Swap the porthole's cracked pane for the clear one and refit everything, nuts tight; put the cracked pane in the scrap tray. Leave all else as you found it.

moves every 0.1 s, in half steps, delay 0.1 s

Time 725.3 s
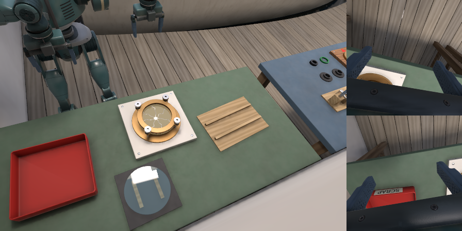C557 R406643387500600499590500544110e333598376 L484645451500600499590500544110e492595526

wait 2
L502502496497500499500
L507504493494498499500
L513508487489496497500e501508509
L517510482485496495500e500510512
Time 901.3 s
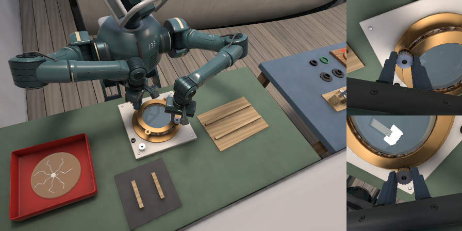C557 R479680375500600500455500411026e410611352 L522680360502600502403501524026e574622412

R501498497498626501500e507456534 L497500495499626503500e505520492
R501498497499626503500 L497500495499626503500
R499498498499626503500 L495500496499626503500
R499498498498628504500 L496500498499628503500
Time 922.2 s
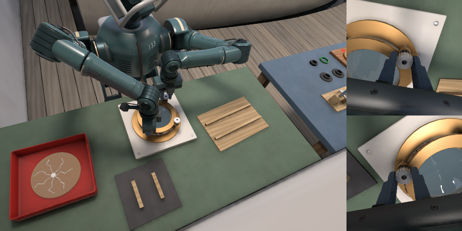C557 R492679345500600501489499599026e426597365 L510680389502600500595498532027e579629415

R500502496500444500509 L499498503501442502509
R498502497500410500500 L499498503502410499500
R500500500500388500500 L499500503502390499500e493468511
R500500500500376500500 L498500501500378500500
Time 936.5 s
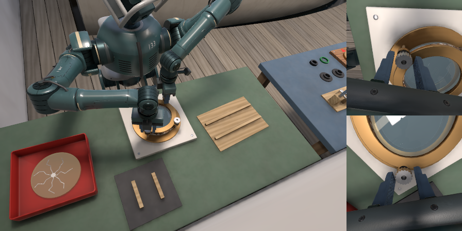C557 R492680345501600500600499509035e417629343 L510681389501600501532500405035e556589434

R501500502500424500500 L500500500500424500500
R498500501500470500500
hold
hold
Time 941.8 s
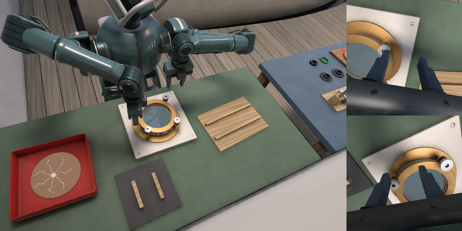C557 R476666353500600500477500597050e408594368 L520665398502600500595498532050e585625426

R399470553501476502500e385538508 L576458561
R402470551501476502500e388556501 L564466550
R400472548498478501500e393566503 L548476536
R413476542499480503500e414556509 L528484523
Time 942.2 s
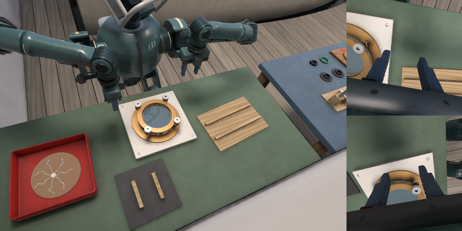C557 R456660364500600501461500592050e385600371 L534657409501600500595499533050e593627445

R435482531501486502500e440538514
R462488519501492502500
R484496508
hold
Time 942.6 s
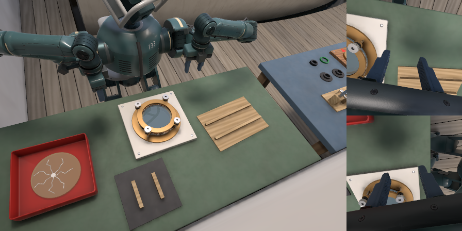C557 R444657370500600500453500588050e371609373 L537656411502600500595498533050e595628449

R500500500
hold
hold
hold
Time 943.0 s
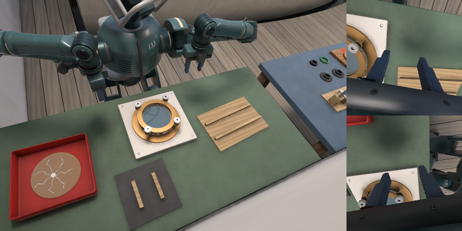C557 R444657370500600500453500588050e370609373 L537656411502600501595498533050e595628449

hold
hold
hold
hold
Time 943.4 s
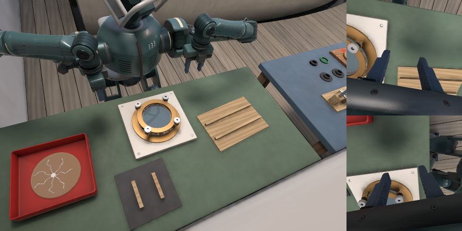C557 R444657370499600500453500588050e370609373 L537656411502600501595498533050e595628449

done
